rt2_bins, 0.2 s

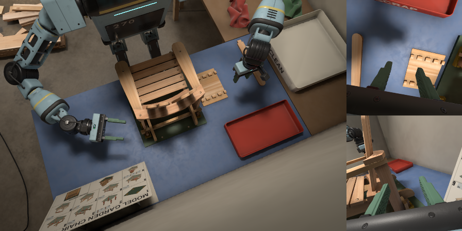R 518 -218 176, 44 89 -8, 89 -45 -3, 60. L 484 361 169, 6 -1 -100, -1 -100 1, 50. Base. Camera 782 -126 1112, -25 13 -96, 38 93 3

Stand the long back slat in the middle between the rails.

0 128 128 128 128 128 128 115 132 163 106 130 135 129 140 128 128 128
